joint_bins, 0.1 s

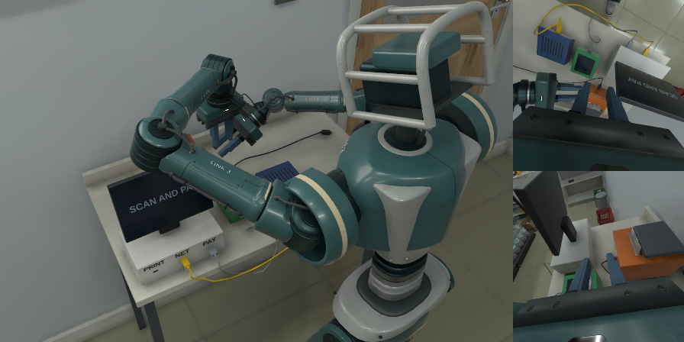R joints 65 17 -74 66 -66 43 -60, 570 81 191, 12 87 -48, 99 -13 0, 30. L joints 116 34 -108 99 -71 83 -119, 465 135 326, 4 -1 -100, 0 100 -1, 30. Torso joints 484. Base. Camera -422 690 1182, 59 -44 -68, -61 -79 -2

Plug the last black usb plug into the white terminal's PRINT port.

128 128 128 128 128 128 128 69 128 128 128 128 128 128 128 69 128 119 115 133
